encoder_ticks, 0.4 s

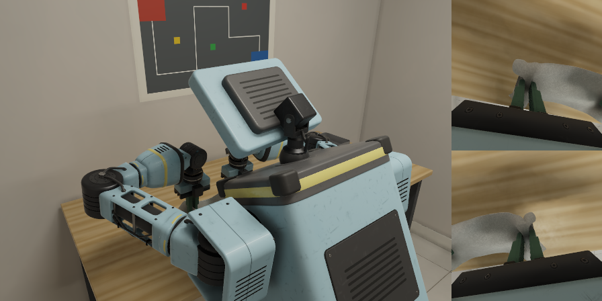R joints 110 28 -77 109 -99 100 78, 477 -92 169, 13 0 -99, 2 -100 0, 12. L joints 124 29 -94 109 90 -87 -100, 477 91 167, 12 0 -99, 1 -100 0, 10. Torso joints 409. Base. Camera -377 532 779, 76 -52 -39, -57 -82 -2
3302,2370,1175,3290,918,3187,2931,12,3463,2379,983,3284,3073,1062,909,10,409,0,0,2048

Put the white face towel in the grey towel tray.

3331,2374,1162,3289,932,3178,2940,7,3475,2375,989,3274,3077,1055,899,5,408,0,0,2048
